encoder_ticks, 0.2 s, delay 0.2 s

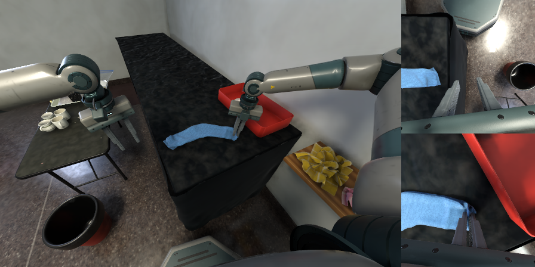R joints 108 54 -121 111 -85 66 -99, 567 -312 16, 4 8 -100, -47 -88 -9, 7. L joints 97 40 -87 118 96 -90 -79, 530 147 122, 3 -7 -100, -39 92 -8, 45. Torso joints 548. Base. Head -14 46. Camera 132 -21 524, 67 -17 -72, -25 -97 0
3278,2660,669,3309,1083,2799,923,7,3146,2498,1056,3386,3145,1029,1154,45,548,0,0,2048,1885,2569

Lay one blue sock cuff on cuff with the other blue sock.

3320,2597,673,3290,1126,2873,925,7,3147,2498,1056,3387,3145,1029,1155,45,548,0,0,2048,1885,2569
